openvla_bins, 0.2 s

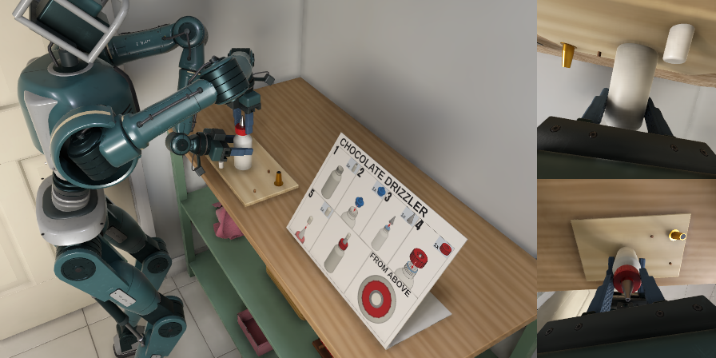R -73 -155 1484, 0 78 62, 64 48 -60, 42. L -72 -100 1528, 88 0 48, -39 -59 71, 55. Base. Camera 965, 0 -78 -63

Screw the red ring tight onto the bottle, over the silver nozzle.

128 128 127 128 152 148 82 128 128 128 128 128 128 115 128 128 128
